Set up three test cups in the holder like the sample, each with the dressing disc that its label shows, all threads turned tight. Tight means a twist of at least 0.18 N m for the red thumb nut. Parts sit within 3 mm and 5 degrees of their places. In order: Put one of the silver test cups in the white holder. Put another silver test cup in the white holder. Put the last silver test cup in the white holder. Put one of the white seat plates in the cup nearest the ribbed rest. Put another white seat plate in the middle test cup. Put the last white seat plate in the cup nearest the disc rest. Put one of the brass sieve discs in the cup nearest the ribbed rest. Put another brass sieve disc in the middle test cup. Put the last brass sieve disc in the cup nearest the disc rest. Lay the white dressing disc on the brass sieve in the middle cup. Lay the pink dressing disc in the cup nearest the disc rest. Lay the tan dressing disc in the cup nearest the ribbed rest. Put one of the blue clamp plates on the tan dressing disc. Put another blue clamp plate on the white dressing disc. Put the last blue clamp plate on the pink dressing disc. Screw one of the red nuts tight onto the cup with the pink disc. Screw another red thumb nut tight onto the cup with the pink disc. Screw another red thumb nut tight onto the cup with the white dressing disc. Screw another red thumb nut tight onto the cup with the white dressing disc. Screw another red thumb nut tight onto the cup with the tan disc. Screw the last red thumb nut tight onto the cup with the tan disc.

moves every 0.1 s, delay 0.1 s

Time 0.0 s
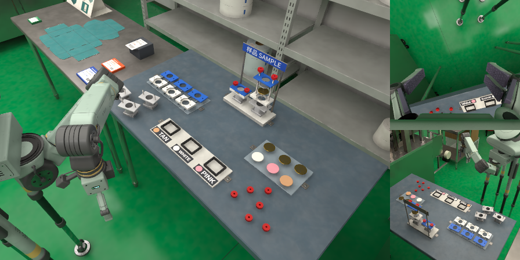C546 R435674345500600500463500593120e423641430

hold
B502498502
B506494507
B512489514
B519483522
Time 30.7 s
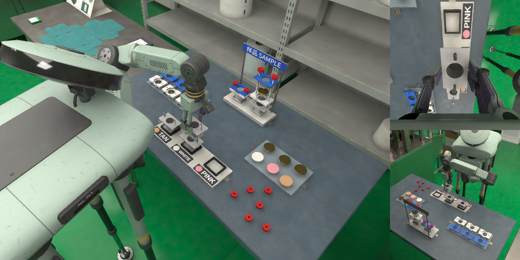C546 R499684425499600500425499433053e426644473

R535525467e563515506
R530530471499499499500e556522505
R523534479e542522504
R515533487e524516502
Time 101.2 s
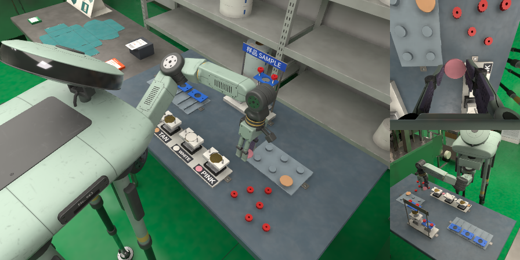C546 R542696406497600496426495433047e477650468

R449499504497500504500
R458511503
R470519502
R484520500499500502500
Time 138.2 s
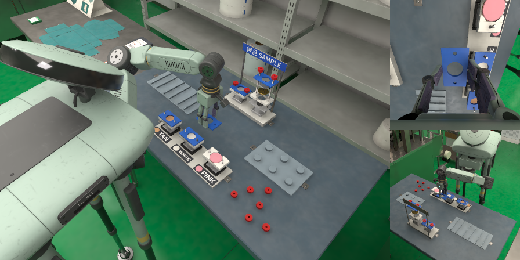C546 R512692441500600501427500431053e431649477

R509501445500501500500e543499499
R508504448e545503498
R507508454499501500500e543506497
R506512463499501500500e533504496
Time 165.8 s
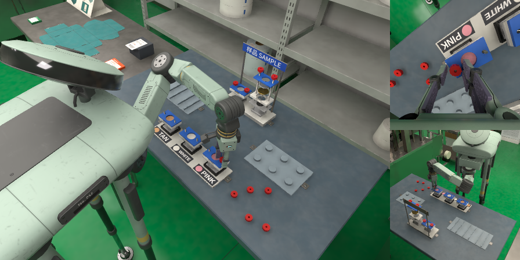C546 R523702401500600500474500596034e470653473

R500500500500445499500e500501501
R501500500500446499500e499500501
R500500500500446500500e500500500
R500500500500446500500e500500500
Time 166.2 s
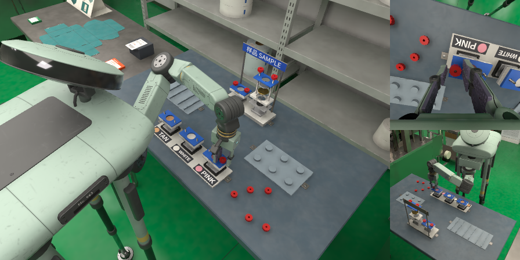C546 R523702401500600500412500548034e470653473

R500500501500445500500e499501501
R500500501500446500500e499501501
R500500500500446500500e500501501
R500500500500446500500e500500500
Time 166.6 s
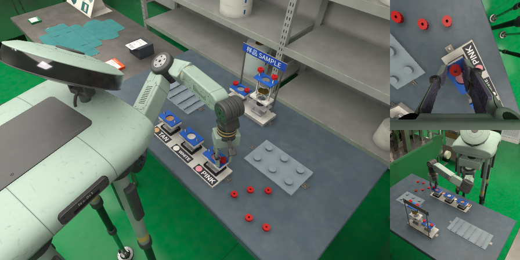C546 R523702401500600500404500472034e470653473

R500500500500446500500e499500501
R500500500500450500500e498498500
R500500500500468500500e499499500
hold
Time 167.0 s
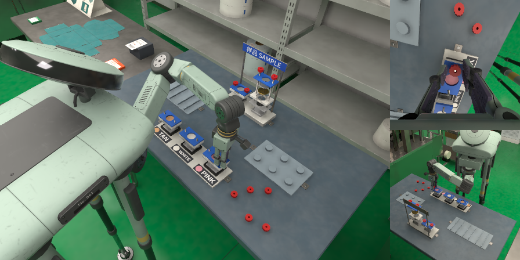C546 R523702401500600500452500412034e470653473

hold
R500500500500500500482
hold
hold
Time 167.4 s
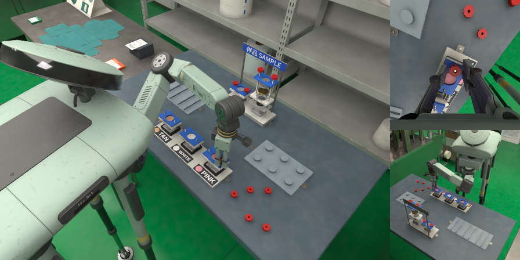C546 R523702401500600500461500408032e470653473

hold
hold
hold
R500500500500504500500
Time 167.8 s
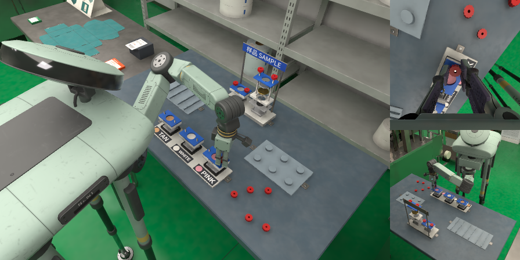C546 R523702401500600500461500408024e470653473

R500500500500521500500
R500500500500539500500
R500500500500548500500
R500500500500549500500e508513502
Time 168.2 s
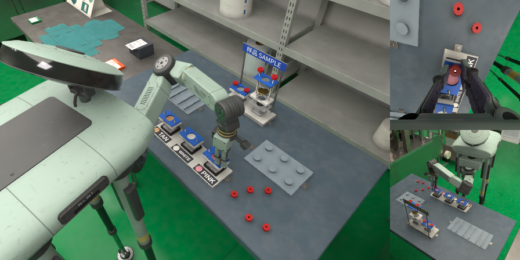C546 R523702401500600500436500423024e472657474

R500500500500549500500e505508501
R500500500500550500500e501502500
R500500500500549500500e501502500
R500500500500549500500e499499500
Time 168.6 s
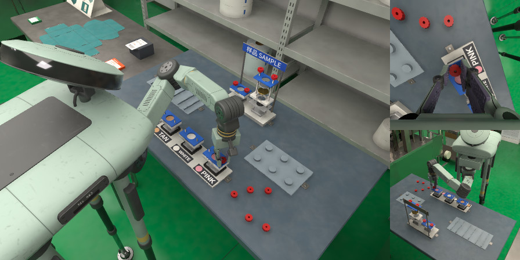C546 R523702401500600500401500486024e475662474

R501500500500550500500e499497500
R501500500500549500500e500500500
R501500500500550500500e499498500
R500500500500550500500e500500500
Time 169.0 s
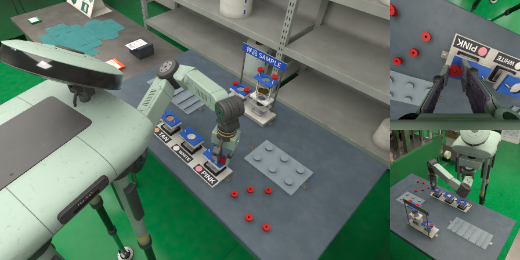C546 R523702401500600500416500554024e475662474

R500500500500547499500e499499500
R500500500500543499500e501502500
R501500500500536500500e499496499
R501500500500530500500e499497499
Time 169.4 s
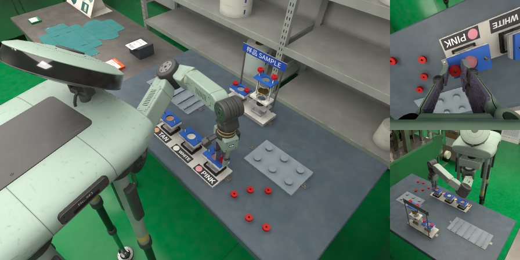C546 R523702401500600500470500595024e475662475

R500500500500524499500
R500500500500520499500
R501500500500518500500e501499499
R501500500500516500500e495490499
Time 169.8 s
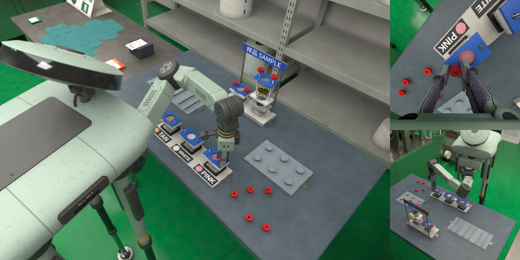C546 R523702401500600500507500600024e475663475

R500500500501510500500
hold
hold
R501500500500501500490
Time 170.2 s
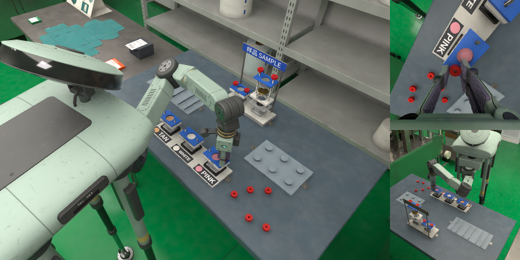C546 R523702401500600500522500598024e474661474

hold
hold
R500500500500500499513
hold
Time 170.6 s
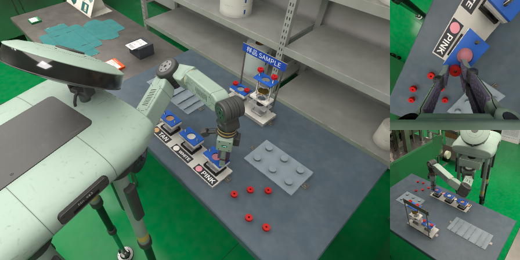C546 R523702401499600500522500598023e474661474

hold
hold
R500499500
R500493500500499500500
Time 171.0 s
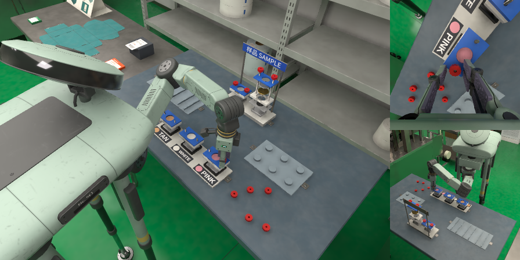C546 R523702401500600500522500598037e474661474

R502487499500496500505
R506482496500486500500
R509480492500476500500
R514485489500464500500
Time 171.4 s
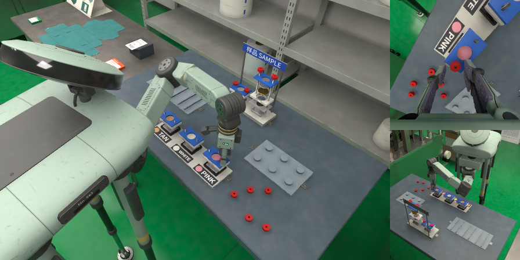C546 R524697400500600500513500599042e474657473

R517493487500456500500e512482484
R518501486500454500500e521499488
R519505486500454500500e525507489
R519509486500453500500e520503489
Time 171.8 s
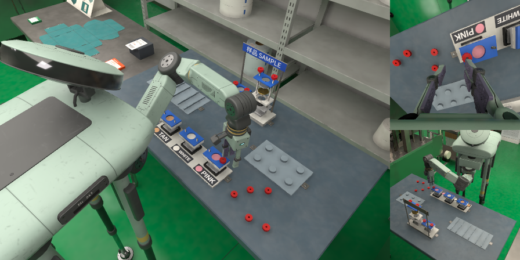C546 R531693395500600500455500589042e479650467

R519511485500452500500e520505489
R519513486500452499500e519506490
R518516486500453499500e520509490
R518518486500452499500e516503489
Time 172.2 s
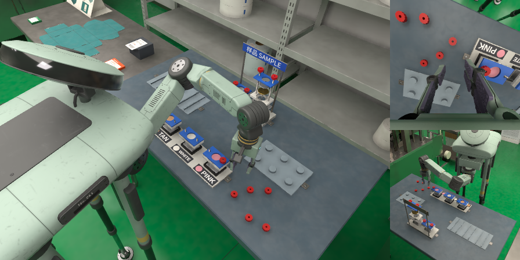C546 R539698389499600500408499540042e488652462

R518520486500453499500e518509489
R516521488500460499500e516510491
R513522490499467500500
R508519493499478500500
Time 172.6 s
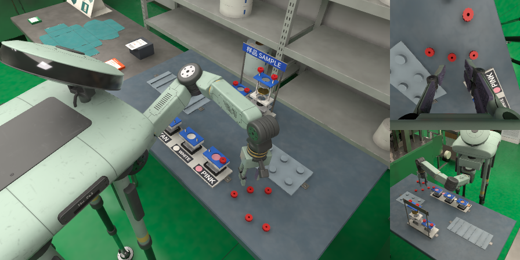C546 R547706383500600501403500475042e496656457

R504513497500488499500
R502507499
hold
hold
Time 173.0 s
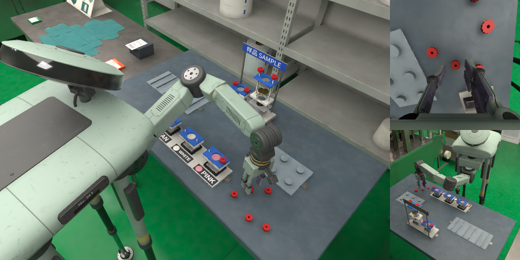C546 R549712381500600500411500454042e498656456

R499500500
hold
R499503500
R499507501
R499512501
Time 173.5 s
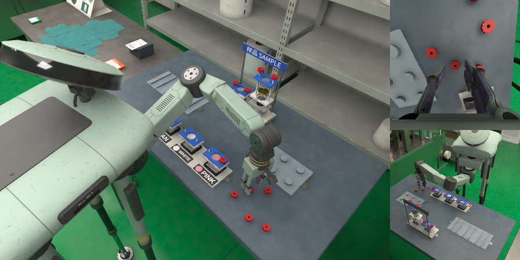C546 R549713381500600500411500455042e498656456

R499516501
R499517501
R499513501
R500508500
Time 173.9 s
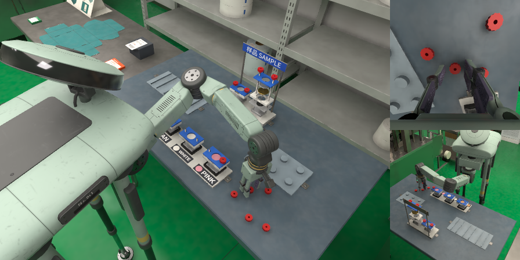C546 R548720382500600500411500455042e498659457

hold
hold
R500499500500500500474
hold
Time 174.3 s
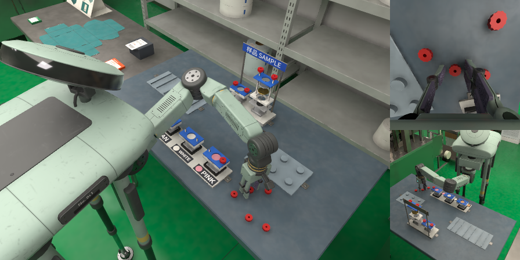C546 R548721382500600500411500455042e498660457

hold
hold
hold
hold
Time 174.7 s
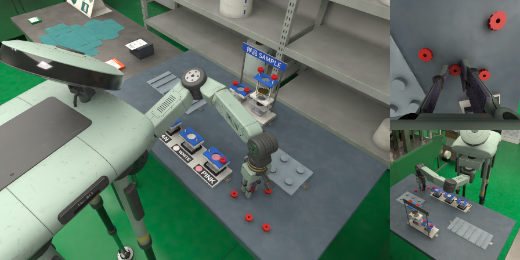C546 R548721382500600500411500455024e498660457

hold
hold
hold
hold
R500493500500499500500
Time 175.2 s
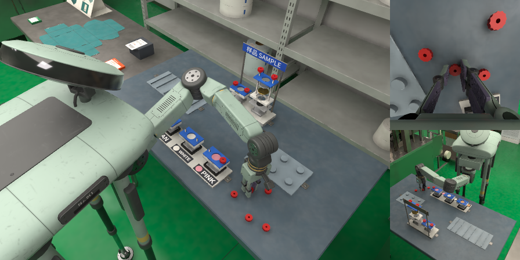C546 R548721382500600500411500455024e498660457

R498484501500496500500
R493473506500485500500e494498505
R488465511500472500500e488494508
R484467515500461500500e480486510
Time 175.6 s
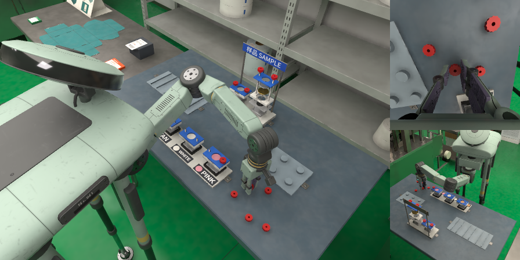C546 R547714383500600500416500446024e497658458

R480471516500454501500e479488512
R479477517500452501500e478491513
R480482518500452501500e479495513
R480484519500451501500e474491512
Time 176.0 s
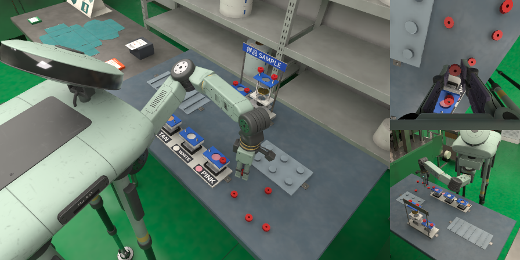C546 R539702389500600500464500407024e488653463

R480486518500452501500e476495512
R479487518500450500500e474493511
R480489517500451500500e477498512
R480491518500450501500e473494510
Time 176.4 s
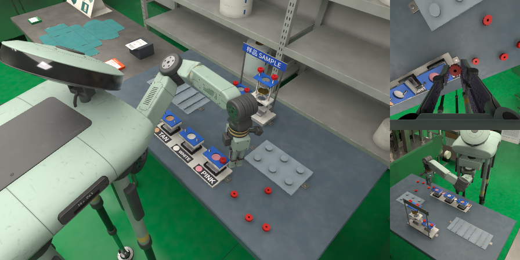C546 R531695397501600500534500406024e477651468

R480493518500451501500e472495509
R480494518500451501500e470494508
R480496517500452500500e472499509
R480499518500451501500e470499508
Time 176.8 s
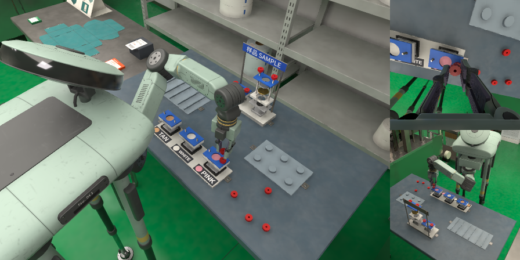C546 R522692405500600500588500452024e465649473

R480502517500453501500e466493505
R483506515500459501500e465489501
R486510512500466500500e469490499
R491513508500479500500
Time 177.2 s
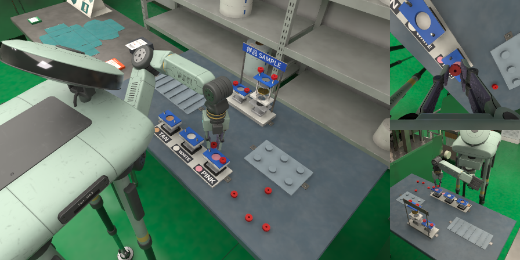C546 R514693412500600500598500518024e451646475

R496513504500490500500
R499509501
R500502500500499500500
hold
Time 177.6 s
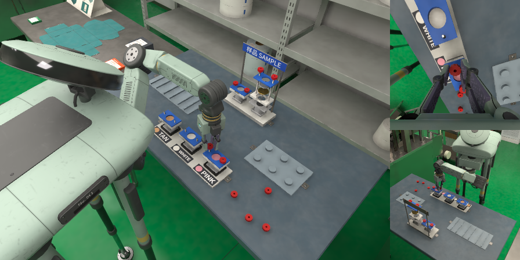C546 R511698414500600500592500538024e445646475

hold
R500501500
R500503500
R500504500
